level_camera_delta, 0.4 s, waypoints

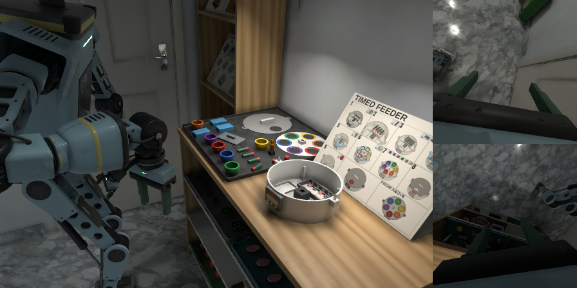R -161 526 661, -1 100 -1, -84 0 55, 64. L -603 996 1355, -64 76 5, -42 -41 81, 110. Base. Camera 1454, -1 47 88, 100 1 0

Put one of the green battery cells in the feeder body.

R500500500 L500500500 B506494545
